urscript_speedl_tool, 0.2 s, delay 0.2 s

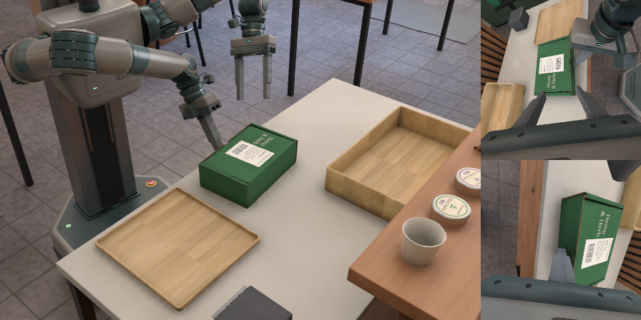R -63 879 1200, 40 85 -34, 65 -53 -55, 0. L 34 756 1301, 0 82 -57, -84 31 44, 77. Base. Camera 927, 0 61 80, 100 1 0

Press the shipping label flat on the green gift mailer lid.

speedl(in_tool([-0.123, 0.047, -0.164, 0.00, 0.00, 0.00]), a=5) # right
rq_move(171) # right
speedl(in_tool([0.000, 0.000, 0.000, 0.00, 0.00, 0.00]), a=5) # left
rq_move(101) # left
set_base([0.000, 0.000, 0.00])
